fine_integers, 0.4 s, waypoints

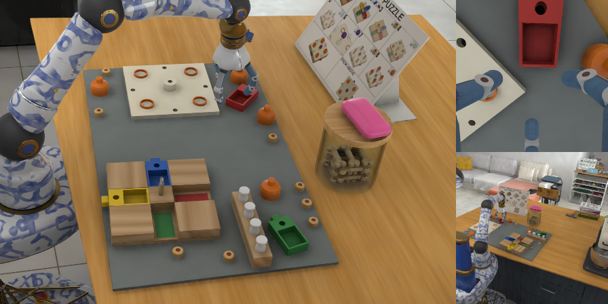R 599 114 80, 6 6 -100, 22 -97 -4, 72, tips 0 -44 146, 38 22 146, -38 22 147. Base. Camera 17 -1304 1152, 30 71 -64, 94 -32 9
59863,11431,8042,-30717,-3442,-1048,7166,0,-4394,14648,3837,2193,14636,-3759,2160,14668,0,0,0

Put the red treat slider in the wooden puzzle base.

67677,17330,6924,-30650,-3033,-1263,7173,0,-4430,14653,3862,2204,14619,-3825,2112,14640,22,21,1
